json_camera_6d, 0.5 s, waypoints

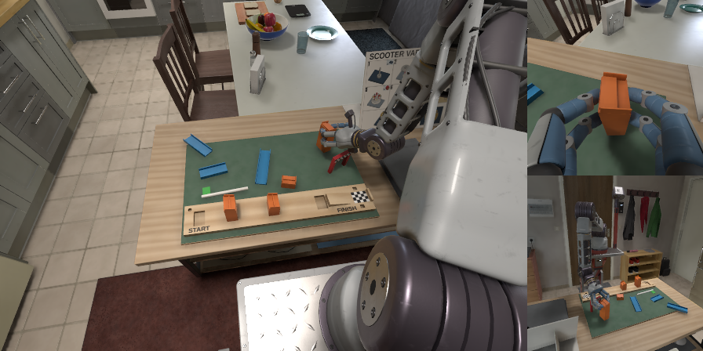R 245 -159 875, -37 -27 89, 89 -38 26, 29, tips 18 -23 145, 18 23 146, -18 23 146, -18 -23 146. Base. Head -8 55. Camera 736, 0 -57 -82
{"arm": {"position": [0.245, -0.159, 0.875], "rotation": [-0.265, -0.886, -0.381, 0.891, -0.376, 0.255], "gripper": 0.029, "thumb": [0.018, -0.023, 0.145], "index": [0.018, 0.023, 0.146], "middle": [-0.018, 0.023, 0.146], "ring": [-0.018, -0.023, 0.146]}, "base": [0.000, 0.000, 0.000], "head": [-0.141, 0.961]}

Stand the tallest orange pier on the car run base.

{"arm": {"position": [0.075, -0.117, 0.804], "rotation": [-0.208, -0.908, -0.363, 0.936, -0.292, 0.196], "gripper": 0.014, "thumb": [0.018, -0.007, 0.139], "index": [0.018, -0.002, 0.136], "middle": [-0.018, 0.000, 0.137], "ring": [-0.018, 0.002, 0.136]}, "base": [0.000, 0.000, 0.000], "head": [-0.141, 0.961]}
